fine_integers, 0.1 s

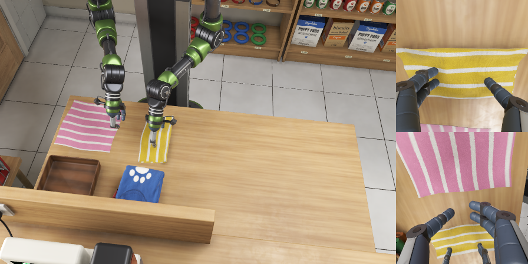R 404 -123 76, -1 4 -100, -100 9 1, 27, tips 0 -22 145, 12 21 147, -12 21 147. L 426 45 37, -2 -1 -100, 100 -9 -2, 84, tips 0 51 146, 12 -52 147, -12 -50 147. Base. Camera 1273 261 1356, -56 -3 -83, -10 99 4
40434,-12339,7610,-21045,23084,541,2671,0,-2240,14529,1152,2139,14658,-1151,2144,14668,42587,4453,3729,-23096,-21148,367,8413,0,5053,14564,1152,-5157,14719,-1151,-4984,14661,0,0,0

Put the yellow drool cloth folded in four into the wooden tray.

41018,-9432,6665,-21257,22715,934,2657,0,-2231,14533,1152,2201,14668,-1152,2085,14671,42629,5215,3817,-23016,-21440,698,7531,0,4575,14560,1152,-4487,14665,-1151,-4512,14660,-11,-10,-1
